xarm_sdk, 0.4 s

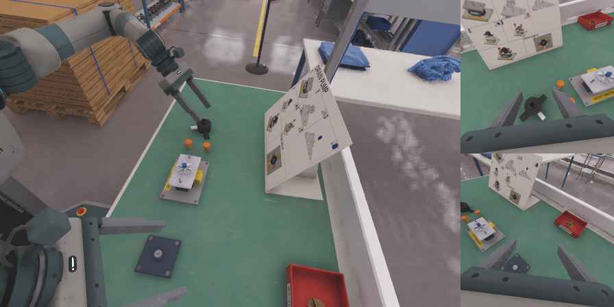R 619 -99 187, 57 42 -71, 59 -80 0, 110. L 555 413 112, 65 -13 -75, -19 -98 0, 78. Base. Camera 714 -188 590, -4 66 -75, 98 16 8
right.set_servo_cartesian([618.8, -98.6, 187.1, 179.8, -45.0, 36.5])
right.set_gripper_position(730)
left.set_servo_cartesian([555.4, 413.4, 111.8, 179.8, -41.7, -11.0])
left.set_gripper_position(516)
base.move(0.0, 0.0, 0.0)

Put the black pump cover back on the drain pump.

right.set_servo_cartesian([618.9, -98.6, 187.0, 179.9, -45.0, 36.5])
left.set_servo_cartesian([555.2, 438.9, 73.8, 179.9, -42.4, -6.4])
